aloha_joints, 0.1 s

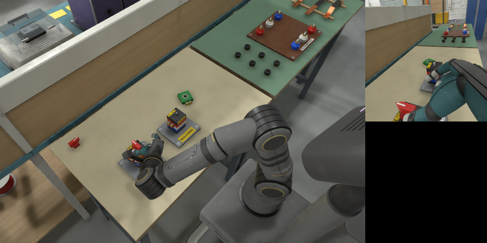R joints -29 12 28 113 115 -83 9, 423 193 166, 77 2 -63, 3 -100 0, 45, tips 13 0 105, 13 79 106, 5 37 62. Torso joints 529. Base. Camera 20 450 950, 39 -42 -82, -72 -69 1
[-0.505, 0.209, 0.488, 1.977, 2.012, -1.446, 0.154, 0.56, 0.013, 0.000, 0.105, 0.013, 0.079, 0.106, 0.005, 0.037, 0.062, 0.529, 0.000, 0.000, 0.000]

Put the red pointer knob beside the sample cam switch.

[-0.501, 0.211, 0.484, 1.973, 2.001, -1.432, 0.143, 0.56, 0.013, 0.000, 0.105, 0.013, 0.079, 0.106, 0.005, 0.037, 0.062, 0.529, 0.000, 0.000, 0.000]
